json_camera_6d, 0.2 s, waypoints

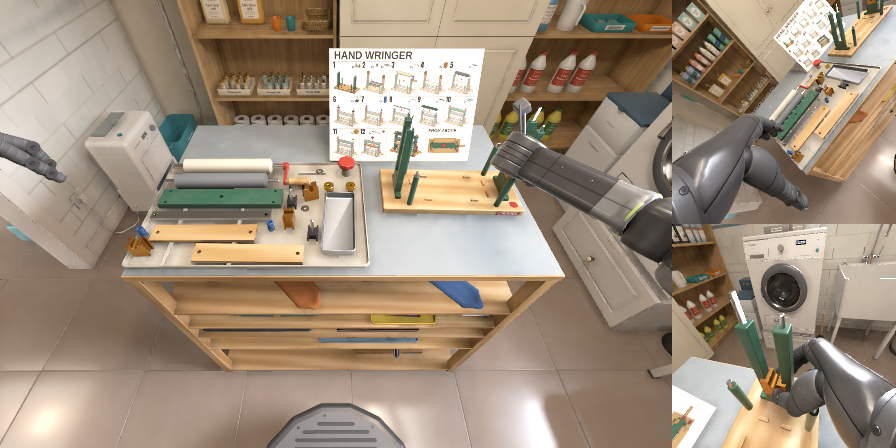R 446 -140 749, 3 -2 100, 100 3 -3, 19, tips 14 28 124, 23 62 125, 5 62 125, -10 43 56, -22 42 51. L -403 -26 375, 0 64 77, -34 72 -60, 96, tips 15 12 123, 21 -106 124, 4 -106 125, -13 -107 122, -28 -104 102. Base. Head 0 50. Camera 1437, 0 -63 -77
{"right": {"position": [0.446, -0.140, 0.749], "rotation": [0.027, -0.999, -0.020, 0.999, 0.028, -0.030], "gripper": 0.019, "thumb": [0.014, 0.028, 0.124], "index": [0.023, 0.062, 0.125], "middle": [0.005, 0.062, 0.125], "ring": [-0.010, 0.043, 0.056], "little": [-0.022, 0.042, 0.051]}, "left": {"position": [-0.403, -0.026, 0.375], "rotation": [0.940, 0.264, -0.216, -0.341, 0.724, -0.599], "gripper": 0.096, "thumb": [0.015, 0.012, 0.123], "index": [0.021, -0.106, 0.124], "middle": [0.004, -0.106, 0.125], "ring": [-0.013, -0.107, 0.122], "little": [-0.028, -0.104, 0.102]}, "base": [0.000, 0.000, 0.000], "head": [-0.001, 0.873]}

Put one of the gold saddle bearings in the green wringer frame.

{"right": {"position": [0.446, -0.135, 0.755], "rotation": [0.028, -0.999, -0.021, 0.999, 0.029, -0.030], "gripper": 0.005, "thumb": [0.018, 0.054, 0.114], "index": [0.022, 0.049, 0.120], "middle": [0.005, 0.047, 0.118], "ring": [-0.011, 0.044, 0.055], "little": [-0.021, 0.040, 0.052]}, "left": {"position": [-0.403, -0.025, 0.375], "rotation": [0.942, 0.260, -0.213, -0.336, 0.726, -0.599], "gripper": 0.096, "thumb": [0.015, 0.012, 0.123], "index": [0.021, -0.106, 0.124], "middle": [0.004, -0.106, 0.125], "ring": [-0.013, -0.107, 0.122], "little": [-0.028, -0.104, 0.102]}, "base": [0.000, 0.000, 0.001], "head": [0.004, 0.863]}
